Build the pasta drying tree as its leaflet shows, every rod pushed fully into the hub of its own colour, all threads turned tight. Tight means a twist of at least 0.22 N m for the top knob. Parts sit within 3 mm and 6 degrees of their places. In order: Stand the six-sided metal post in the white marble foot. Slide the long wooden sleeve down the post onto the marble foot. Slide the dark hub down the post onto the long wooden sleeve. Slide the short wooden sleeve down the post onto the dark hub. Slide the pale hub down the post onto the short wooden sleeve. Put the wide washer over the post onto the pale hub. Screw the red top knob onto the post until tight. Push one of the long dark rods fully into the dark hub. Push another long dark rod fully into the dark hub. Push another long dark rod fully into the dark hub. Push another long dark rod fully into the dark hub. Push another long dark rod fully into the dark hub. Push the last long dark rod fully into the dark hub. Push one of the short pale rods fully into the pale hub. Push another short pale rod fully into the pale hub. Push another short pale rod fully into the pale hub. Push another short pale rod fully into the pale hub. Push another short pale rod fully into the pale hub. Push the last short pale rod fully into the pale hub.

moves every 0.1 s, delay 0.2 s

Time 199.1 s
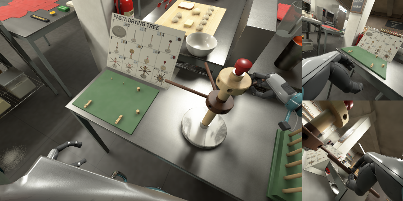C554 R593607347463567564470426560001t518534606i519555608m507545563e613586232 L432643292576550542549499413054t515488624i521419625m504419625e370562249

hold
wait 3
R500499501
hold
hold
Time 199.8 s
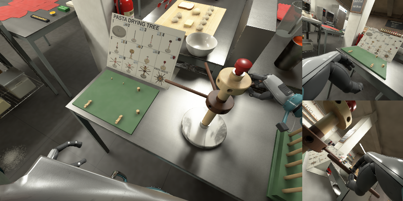C554 R592607346463567564470426560001t518534606i519555608m507545563e613586232 L432643292576550542549499413054t515488624i521419625m504419625e370562249

hold
R498499499500498500500
R497499498500496500500
R497499498499495500500
R497499498499495501500
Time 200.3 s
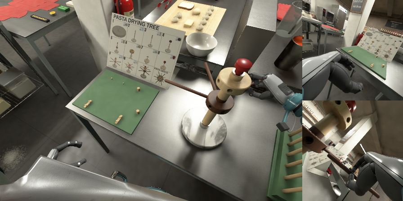C554 R591607346461567563468426560001t518534606i519555608m507545563e613586233 L432643292576550542549499413054t515488624i521419625m504419625e370562249

R496498498500495501500
R495499497500495500500
R492499495
R489500493500499500500
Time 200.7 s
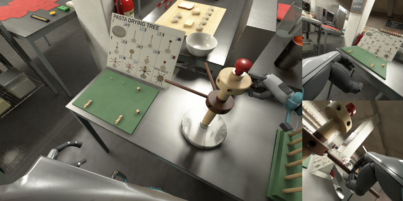C554 R589606345456568559464426557001t518534606i519555608m507545563e613585234 L432643292576550542549499413054t515488624i521419625m504419625e370562249

R487500492
R487500493
R488500493
R490499494
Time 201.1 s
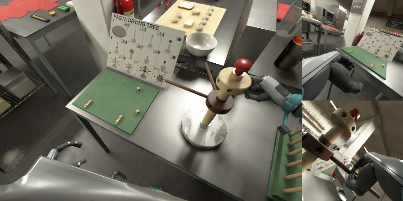C554 R584606342456568559464426557001t518534606i519555608m507545563e613586231 L432643292576550542549499413054t515488624i521419625m504419625e370562249

hold
R498500499
hold
hold
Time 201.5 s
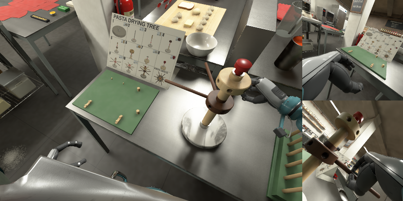C554 R582606340456568559464426557001t518534606i519555608m507545563e614586229 L432643292576550542549499413054t515488624i521419625m504419625e370562249

hold
Rt500504498i501496498
Rt500501500i500499500
Rt500499500i500501500
Rt500498500i500502500
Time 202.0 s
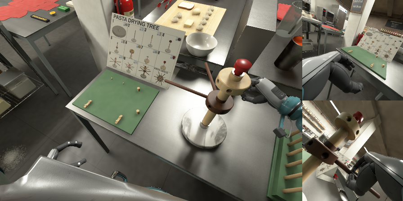C554 R581606340456568559464426557001t518534606i519555608m507545563e614586229 L432643292576550542549499413054t515488624i521419625m504419625e370562248

Rt500497500i500502499
Rt500497500i500503500
Rt500493500i499509500m500499505
Rt499495500i498509500m500499506
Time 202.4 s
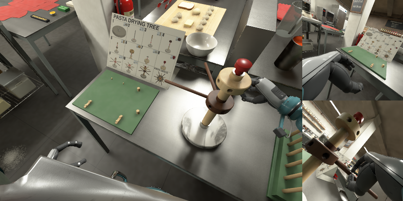C554 R581606340456568559464426557005t518531606i519558608m507545563e614586229 L432643292576550542549499413054t515488624i521419625m504419625e370562249

Rt499498500i499507499m500500506
Rm499500506
R503497498m499499505
R507491492m500499504
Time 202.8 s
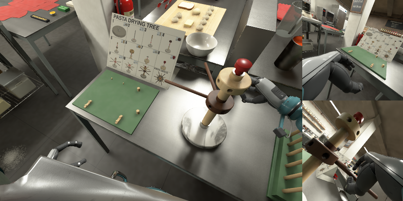C554 R581606340456568559464426557014t517527606i517567607m507545570e614586229 L432643292576550542549499413054t515488624i521419625m504419625e370562249

R514484487500500502500
R522480484500502506500m500500501
R530478485501504511500
R536478486502505515500e499503484
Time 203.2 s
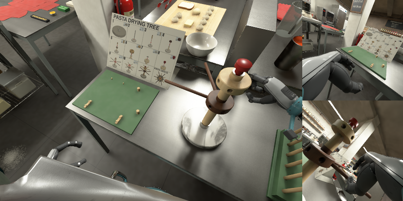C554 R587600336454566560467425558013t517527606i517567607m506544574e617583224 L432643292576550542549499413054t515488624i521419625m504419625e370562249

R538480486503506517500
R537482486503506517500
R536483485502507517500
R534484483502507517500
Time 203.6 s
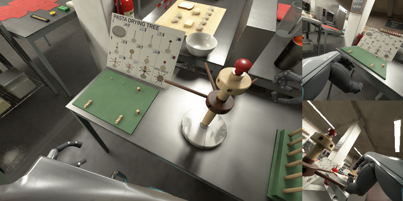C554 R603591330445552566491418556013t517527606i517567607m506544574e617584217 L432643292576550542549499413054t515488624i521419625m504419625e370562249

R531487480503508517500
R527490477503509516500
R523494473502510516500
R519497470502510516500
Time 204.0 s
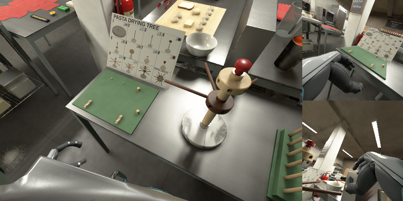C554 R616584321443535574518417553013t517527606i517567607m506544574e615585208 L432643292576550542549499413054t515488624i521419625m504419625e370562248

R516501469502511515500e479513469
R512504467501511514500e475513468
R509507464500511514500e471511466
R507510462500512515500
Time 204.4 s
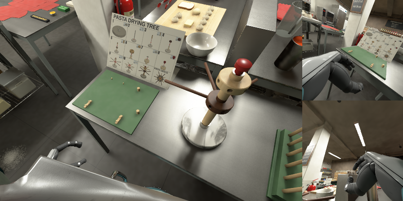C554 R624584308449521584544423546013t517527606i517567607m506544574e607590195 L432643292576550542549499413054t515488624i521419625m504419625e370562248

R505514461499512514500
R503518461498512514500
R502521461498511514500
R501524461497511514500
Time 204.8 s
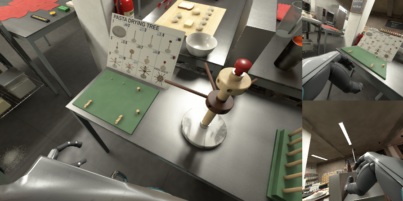C554 R627589291462514591567436538013t517527606i517567607m506544574e592593180 L432643292576550542549499413054t515488624i521419625m504419625e370562248

R501527463497511515500
R502530465496510515500
R505533470496509516500
R509535475497507516500
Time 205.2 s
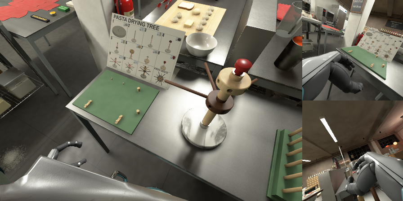C554 R628601275474511596585455528013t517527606i517567607m506544574e577592169 L432643292576550542549499413054t515488624i521419625m504419625e370562248

R514537483498506517500
R522538493499505518500
R529537504501503518500
R535535512502502517500e526512527
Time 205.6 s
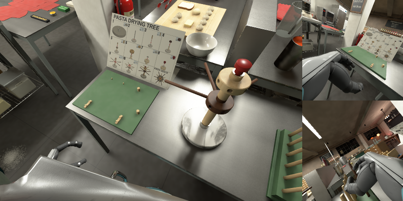C554 R635616267481508598596479520013t517527606i517567607m506544574e575593169 L432643292576550542549499413054t515488624i521419625m504419625e371562249

R531528519502502514500e524512530
R519517525501502509500
R507508523501501505500
R502503512
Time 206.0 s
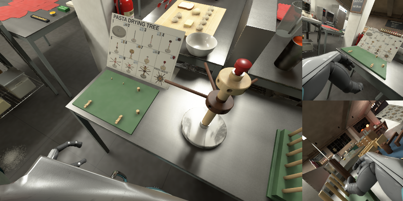C554 R647628275482501598598498518013t517527606i517567607m506544574e585598181 L432643292576550542549499413054t515488624i521419625m504419625e370562248

hold
hold
hold
hold
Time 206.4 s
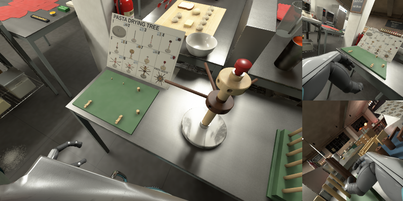C554 R647628278482500598598500518013t517527606i517567607m506544574e586599183 L432643292576550542549499413054t515488624i521419625m504419625e370562248

R498501509
R496502517
R496501519
R497500516
R498500509
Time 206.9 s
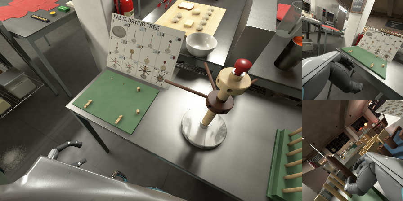C554 R646629283483500598598500517013t517527606i517567607m506544574e586600186 L432643292576550542549499413054t515488624i521419625m504419625e370562248

hold
hold
hold
Rt501505500i501495500
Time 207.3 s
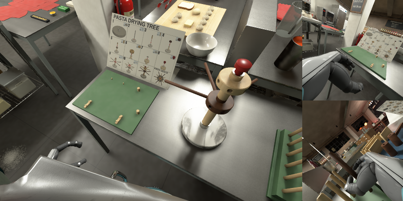C554 R645629286482500598598500518013t517527606i517567607m506544574e586601188 L432643292576550542549499413054t515488624i521419625m504419625e370562248

hold
Ri500495500
Ri500495500
Ri500495500
Rt500501500i501495500
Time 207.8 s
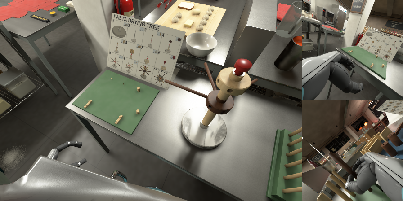C554 R645629286482500598598500518005t518532607i518562608m506544574e586601188 L432643292576550542549499413054t515488624i521419625m504419625e370562248

Rt500503500i501495500
Rt500504500i501495500
Rt500500499i500499499
Rt500503497i500497497m500500498
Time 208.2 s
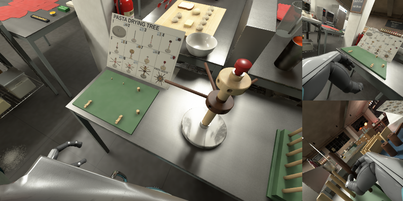C554 R645629286482500598598500518001t518533607i519557608m506544574e586601188 L432643292576550542549499413054t515488624i521419625m504419625e370562248

Rt501506496i501494496m500500497
Rt501507497m500500497
R500494500t500507497i501493497m500500497
R500484500m500500497
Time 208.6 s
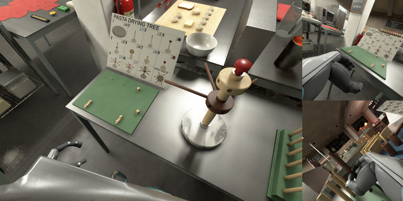C554 R645629286482500598598500518001t518534606i519556607m506544571e586601188 L432643292576550542549499413054t515488624i521419625m504419625e370562248

R500476500i501493497m500500497
R499471501500499499500t501507497m500500497
R494471501499496496500
R487472502497493491500m500500497
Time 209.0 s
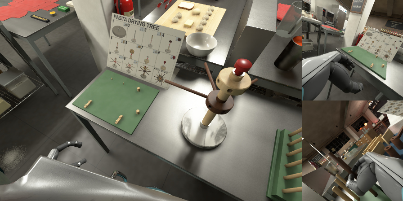C554 R645620286482501598598499518000t518535606i519556608m506544568e587598183 L432643292576550542549499413054t515488624i521419625m504419625e370562248

R482473503496490487500
R480474504496488485500m500500497
R479475504496488485500
R478477503496489485500
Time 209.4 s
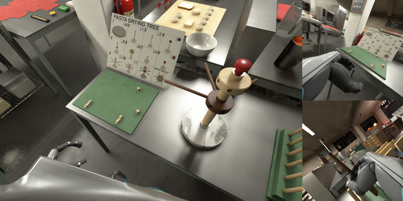C554 R638608287470510595594484531000t518535606i519556608m506544564e592591177 L432643292576550542549499413054t515488624i521419625m504419625e370562248

R477479502496489485500m500501499
R476481502496489485500
R475483502497489485500
R473487501498489485500
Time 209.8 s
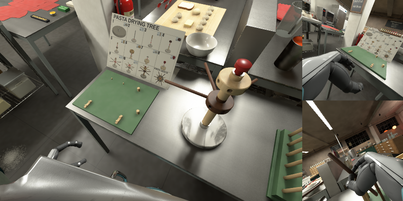C554 R628600288459524588582467547001t518535606i519556608m506545563e598583172 L432643292576550542549499413054t515488624i521419625m504419625e370562248

R470491501498489485500
R467494500498489484500e502493495
R464498500499490484500e498497495
R461502500500490484500
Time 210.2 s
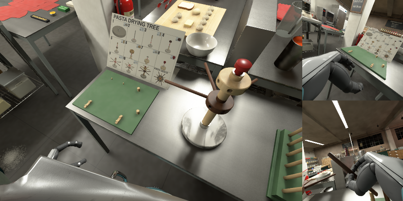C554 R614596288453538580563451560001t518535606i519556608m506545563e600577169 L432643292576550542549499413054t515488624i521419625m504419625e370562248

R457506500501490484500
R454510501502490484500
R451512502503491484500
R448513503504491485500
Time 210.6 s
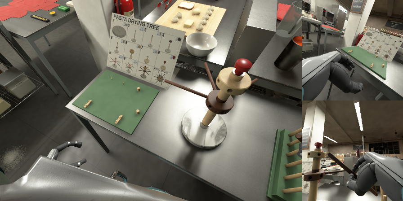C554 R596599288453548573541438567001t518535606i519556608m506545563e598578168 L432643292576550542549499413054t515488624i521419625m504419625e370562249

R447513504505491486500
R448512506506492487500
R448511507506493489500
R447511509506493490500
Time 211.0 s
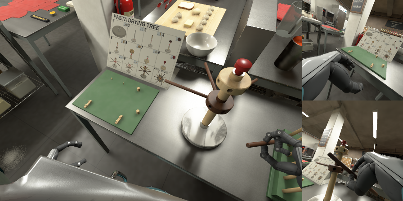C554 R574604290455553572518426565001t518535606i519556608m506545563e592586170 L432643292576550542549499413054t515488624i521419625m504419625e370562249

R447508511507493490500e482522515
R447506512507493490500e483522518
R447503514507494491500
R448501515508494492500
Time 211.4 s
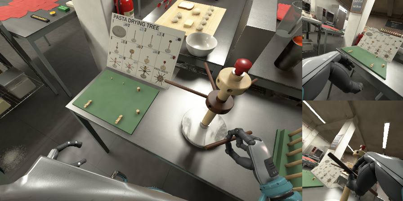C554 R551608294456552573500419558001t518535606i519556608m506545563e584595176 L432643292576550542549499413054t515488624i521419625m504419625e370562248

R448499516508494492500
R449498517507494492500
R459498517506495493500
R477498517505496495500
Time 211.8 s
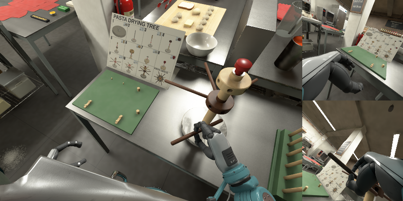C554 R528607301457549576485413547001t518535606i519556608m506545563e578604187 L432643292576550542549499413054t515488624i521419625m504419625e370562249

R491500513503497498500
R498500506
hold
hold
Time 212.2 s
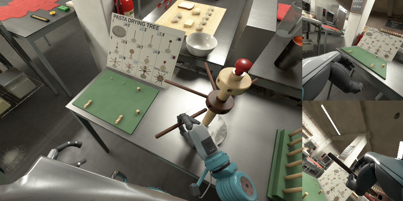C554 R522607307456547577479412542001t518535606i519556608m506545563e577607195 L432643292576550542549499413054t515488624i521419625m504419625e370562248

hold
R506500503
R511499505
R513500507500500499500
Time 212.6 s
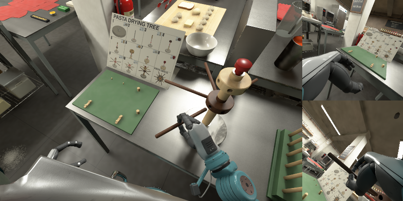C554 R523606307456547576479412542001t518535606i519556608m506545563e578606195 L432643292576550542549499413054t515488624i521419625m504419625e370562249

R513500507
R513500507
R512500507
R511500507
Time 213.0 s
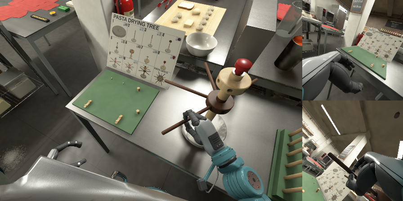C554 R528606310456547576479412542001t518535606i519556608m506545563e582606198 L432643292576550542549499413054t515488624i521419625m504419625e370562249

R510500506
R506500503
R502500501
hold
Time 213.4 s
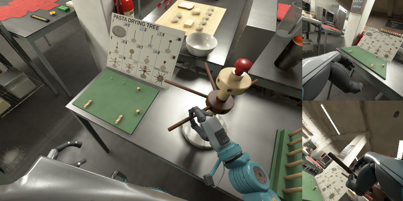C554 R532606312456547576479412542001t518535606i519556608m506545563e584606199 L432643292576550542549499413054t515488624i521419625m504419625e370562249

Rt501507497i501492495
hold
hold
hold
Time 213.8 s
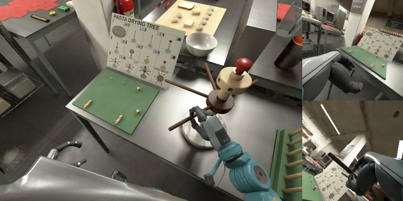C554 R532606312456547576479412542001t518534606i519556607m506545563e584606199 L432643292576550542549499413054t515488624i521419625m504419625e370562249

R500501499
hold
R500500500
hold
hold
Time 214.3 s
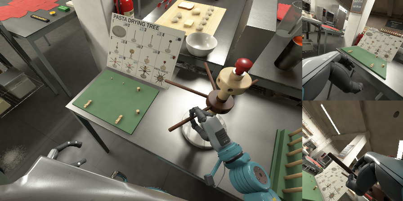C554 R532607312456547576479412542001t518534606i519556607m506545563e584606199 L432643292576550542549499413054t515488624i521419625m504419625e370562249

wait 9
Rt501505498i501494497
Rt500502499i500498499
Rt500499500i500501500
Rt500499500i500501500
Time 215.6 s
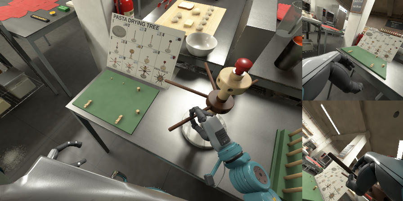C554 R532606312456547576479412542001t518534606i519556607m506545563e584606199 L432643292576550542549499413054t515488624i521419625m504419625e370562249

Rt500498500i500501499
Rt500497500i500502499
Rt500494501i499507500m500500502
Rt499492501i498509500m500499506
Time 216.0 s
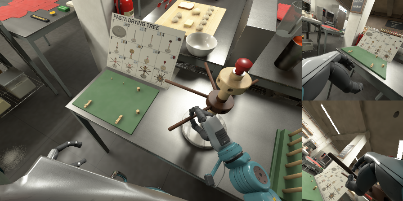C554 R532606312456547576479412542003t518532606i518558607m506545563e584606199 L432643292576550542549499413054t515488624i521419625m504419625e370562249

Rt499496500i499507501m500498507
Rt500500499m500499507
R501499499i500501500m500500505
R504495492t500501500m500501504
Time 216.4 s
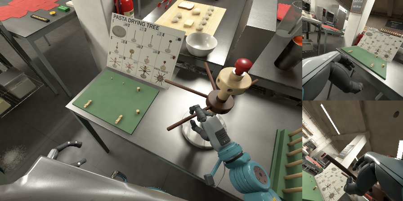C554 R532606312456547576479412542014t517525607i517567608m506543569e584606199 L432643292576550542549499413054t515488624i521419625m504419625e370562249

R510490485500500501500
R519484483500500505500
R528479485500500509500e502491478
R537475490500501513500
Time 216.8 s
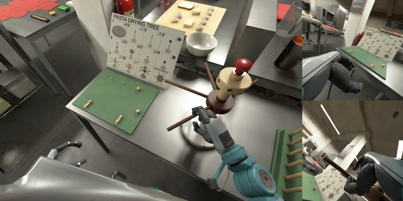C554 R535603308455547576480412542013t517527607i517567608m506544574e587603194 L432643292576550542549499413054t515488624i521419625m504419625e370562249

R543475493500502516500
R546476494501504518500
R548479493501505518500
R549484492500507517500
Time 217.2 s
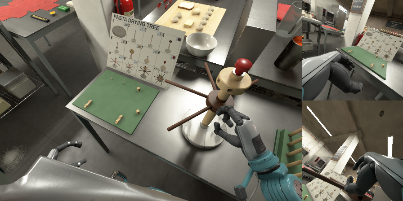C554 R552593304448537577499410543013t517527607i517567608m506544574e587600186 L432643292576550542549499413054t515488624i521419625m504419625e370562248

R550489492499509517500
R550494492499510516500
R551498491499511515500
R550503491498512515500e485501492
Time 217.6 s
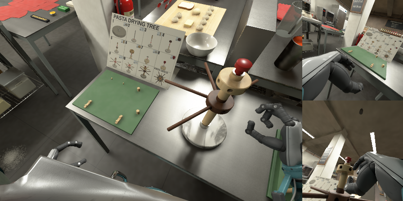C554 R573586300449525582526413542013t517527607i517567608m506544574e584598181 L432643292576550542549499413054t515488624i521419625m504419625e370562248

R549507490496513515500e486501493
R548510490496513515500
R548513490496512514500
R548516490495511514500
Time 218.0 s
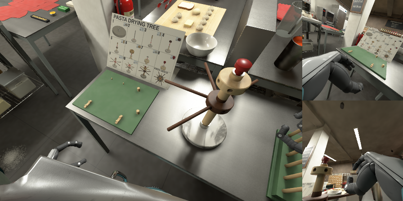C554 R594587296459518589551423539013t517527607i517567608m506544574e580598177 L432643292576550542549499413054t515488624i521419625m504419625e370562248

R546518490495511514500
R545521490495510515500
R543523491495509516500
R542526491495509516500
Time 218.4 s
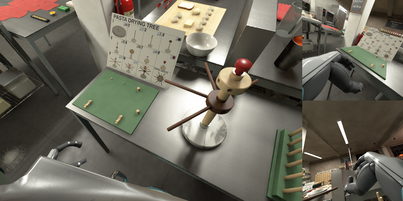C554 R615594292470517594571439534013t517527607i517567608m506544574e581597176 L432643292576550542549499413054t515488624i521419625m504419625e370562249

R541528491496508516500
R538530491498507517500
R535532491500506518500
R532534492501505518500
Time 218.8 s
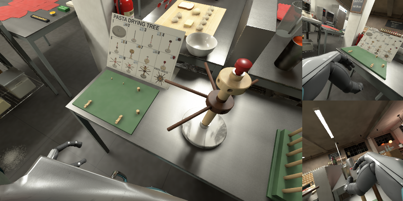C554 R633605288477516596587460528013t517527607i517567608m506544574e585596178 L432643292576550542549499413054t515488624i521419625m504419625e370562249

R530534493502504517500e509505515
R528535493503504517500
R525534495504504517500
R517525505503503513500
